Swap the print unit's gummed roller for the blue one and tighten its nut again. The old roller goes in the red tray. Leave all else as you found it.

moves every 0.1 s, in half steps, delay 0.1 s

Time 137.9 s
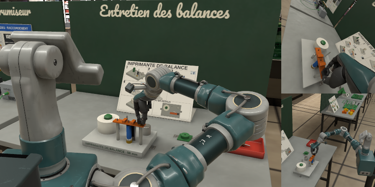C519 R503610476500600500455500589013t515527624i515567625m506544573r490541565l479539559e567567392

R497500498499558502500m500500497r500500497
R495500497500584500500t501506498i501492498m500500497l500500498e476460511
R497502498500598500500t502508498i501490498m500500497r500500497l500500498
R497502498498606499500t502510498i501488497m500500497r500500497l500500498e444452540
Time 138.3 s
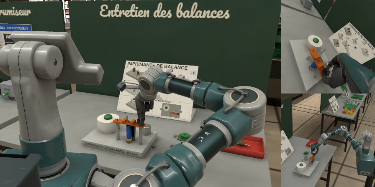C519 R503610476499600500489500599013t514527624i515567626m507544569r490540561l479539556e565563393

R497502498498612499500t503512497i502487496m500500497l501501498
R497502498498614499500t503513497i502486496m500500497r500501498l500501498e416462558
R498502499498614499500t503514496i502486496m500500497r499501498l500501498
R496500500498608499500t502511497i501489497m500500499r500500499e413484556
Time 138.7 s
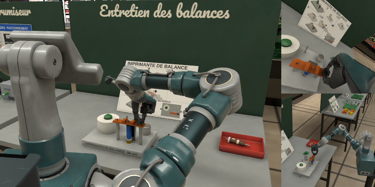C519 R503610476499600500563501578013t514527624i515566625m507544565r491541558l479540553e551554402

R496500500499570497500t501504499i501497499m500500501l500500501
R498498499499520497500t501500500i500501500m500500502r500499501
R499498497500458500500t501498500i500501500
R498498499500412500500t501498500i500501500r500500501
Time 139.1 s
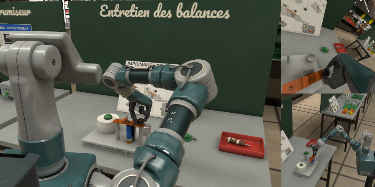C519 R503610476500600501592500538014t513526624i515567625m507544565r491540558l479540553e540551409

R499496497500390500500t500498500i500502500e585520445
R498496496501386498500t500496500i500504500m500500501r500500501l501499501
R497496498503388499500t501496500i500504500m500500505r500500502l500500502e578540443
R497500498502390501500t501502500i500498500m500500508r499500507l500499506
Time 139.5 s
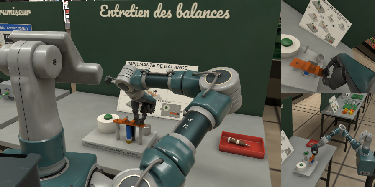C519 R503610476500600500544500590018t514523624i515570625m507544566r491540559l479540554e555555399

R498498499502398501500t501505500i500495500
R500498500502404501500r500500504e537544476
R498498499502424501500t500504500i500495500
R498500499502460501500t500503500i500499500
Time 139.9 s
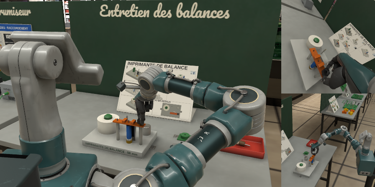C519 R503610476500600499471501596015t515526624i515569626m507544574r490540566l478539560e566565392

R497502498t500501500i500496499
Rt500506499i501491498m500500499r500500499l501500498
R498502499500518500500t501512497i502486496m500500497r500500497
R498502499500552500500t501513496i502486496l501500497
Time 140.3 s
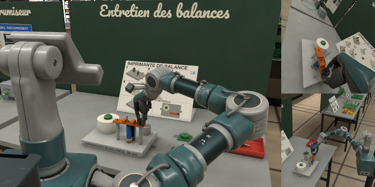C519 R503610476500600500455500589014t515526624i515567625m507544574r490540566l479539559e567567392

R498500496500580500500t501514496i502485496m500500497r500500497
R498502496499596502500m500500497r500500497l501500497e463454521
R497502498499604502500m500500497r500500497
R497502498498610499500t502513497m500500497r500500497l500500498
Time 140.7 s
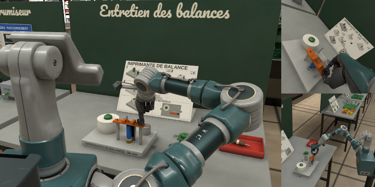C519 R503610476499600500504500600012t514528624i515566625m507544570r490540562l479539556e563560394

R497502501498614499500m500500497r500500497l500500498e418460559
R496502500498614499500
R497502498498612499500m500500497r499501498l500501498
R497502498498576499500e437494540
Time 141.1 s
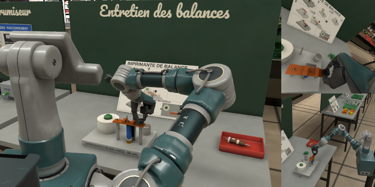C519 R503610476499600501575500566013t514527624i515566625m507544566r491540558l479539553e547552405

R497502498498532499500
Rt504515496i502487496m500501499r500502499l500501499
hold
R497502498498500499500t503512497i502489497
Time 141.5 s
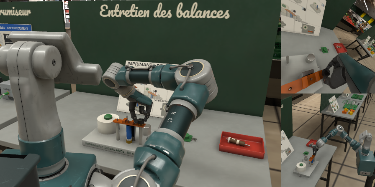C519 R503610476500600501593500536013t514527624i515565625m507544564r490541557l478540552e539551409

R496500500t501505499i501495499r500499500
R497498501497498501500t499500500i500501500m500499501l500499501
R498498499499462502500t500499500
R498498499500418500500t500498500i500501500
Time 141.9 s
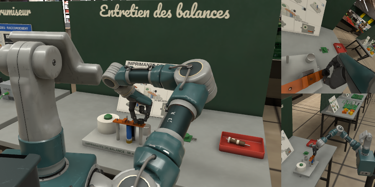C519 R503610476500600500593500537015t514526624i515567625m507545563r490541557l478541551e539551410

R500498496503392499500t500498500i500502500e585516445
R498496496503386499500t500496500i500505500r500500501
R498496496500388500500t500496500m500500505r500499504l500500503
R497498498500390500500t501502500i500499500m499500510r500499508l501499508e569548451
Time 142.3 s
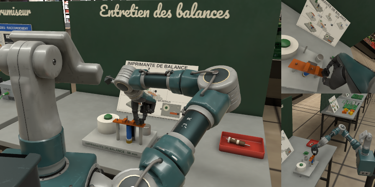C519 R503610476500600500548500588019t514523624i515570625m507544564r490541557l478540552e554554400

R498500499502396501500t501506500i500495500r500500508
R498498499503402502500
R498498499503418502500t500505500i500495500
R498500499502454501500t500501500i500499500
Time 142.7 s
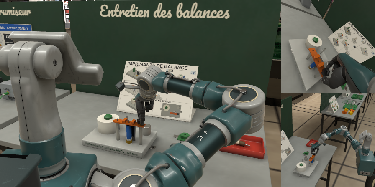C519 R503610476500600499474501597015t515526624i515569626m506544573r490540566l479539560e566564392

R497502498500484500500t500504499i501494499l500500499
Rt501509497i502489497m500500497r500500497l500500497
R498500499500512500500t501514496i502485496l501500497e499492497
R497500498500544500500m500500497r500500497
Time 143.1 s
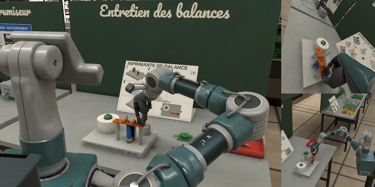C519 R503610476500600500454500589013t515527624i515567625m506544573r490540565l479539559e567568392

R497500498500576500500m500500497r500500497l501501497
R497500498500594500500m500500497e467454519
R497500498500604500500t503513497m500500497r500500497l500500498
R497500498498610499500m500500497r500500497l500500498e432452547
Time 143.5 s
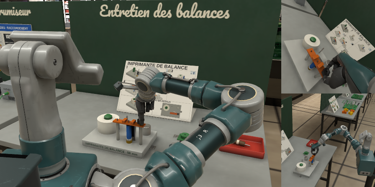C519 R503610476499600500500500600012t514528624i515567625m506544569r490540561l479540555e563561393

R498502499498612499500
R497502501498614499500m500500497r500501497l500501498e411468559
R498502499498616499500i502488497
R497500498498586499500t501507499i501494499m500500499r500500499
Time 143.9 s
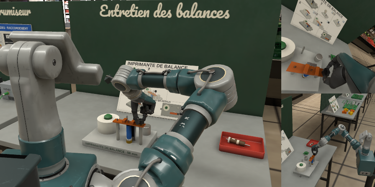C519 R503610476499600500572500569013t514527624i515566625m506544565r490540558l479540553e548552404

R498498499498540499500t500501500i500501500m500500502r500499501l500499501
R498498499500482500500t501499500i500501500
R498498499501428498500t502499500i500502500r500500501e552502466
R499498497501396498500t501498500i500502500
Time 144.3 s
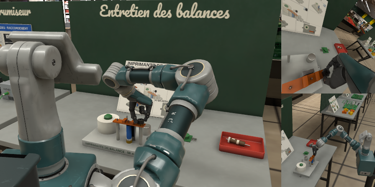C519 R503610476500600500590500544015t513526624i515568625m506544566r491540558l478540553e541551409

R499498494501388498500t500497500i500503500e586528443
R499498497500388500500t500497500i500503500
R497496498502388501500m500500503r500500502l500500502e572546449
R497498498502394501500t501506500i500495500m500500508r499500508l500499507
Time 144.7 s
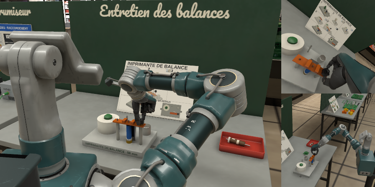C519 R503610476500600500534500594019t514523624i515571625m506544566r491540558l478540553e558556398

R498498499503402499500t501506500i500495500
R500498500502412501500t500505500i500495500
R498500499502446501500t499500500i500498500
R498502499502480501500t500505498i501493498r500500499l501501499
